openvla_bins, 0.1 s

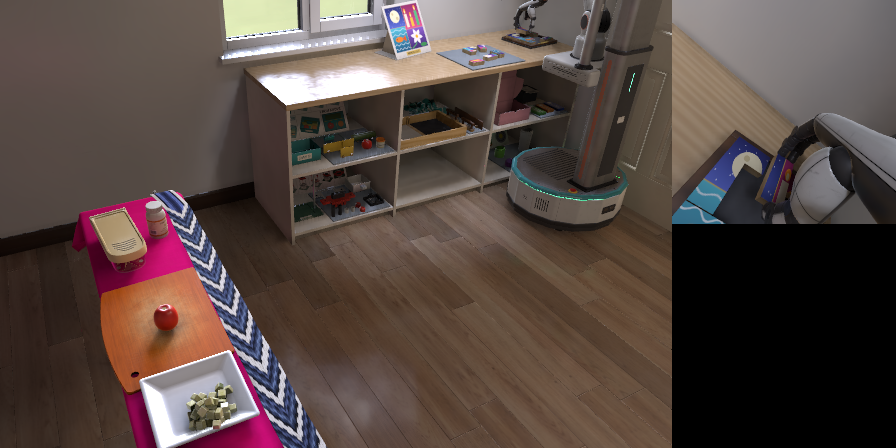R 1163 -1214 3591, -1 84 54, -54 -46 70, 75, tips 21 18 177, 33 114 178, 9 114 178, -15 60 80, -31 59 72. Base. Camera 1005, 1 -84 -54

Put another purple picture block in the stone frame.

128 130 129 128 128 128 112 128 128 128 128 128 128 128 128 128 128 128 128 128 128 128 128 128 128
